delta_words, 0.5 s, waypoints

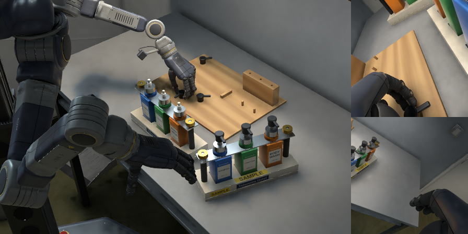R -90 776 763, 0 100 0, 92 0 38, 96, tips 15 -12 123, 21 106 124, 4 106 125, -13 107 122, -28 104 102. L -61 1133 1534, 0 100 0, -76 0 65, 26, tips 15 -27 124, 24 -68 125, 6 -68 125, -10 -40 66, -22 -39 60. Base. Camera 1160, -5 63 78, 100 7 0

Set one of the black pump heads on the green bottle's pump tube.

R right 0 L near 1 cw 1 close 10t500498500i500506500m500508500r500499500l500500500 B500500500
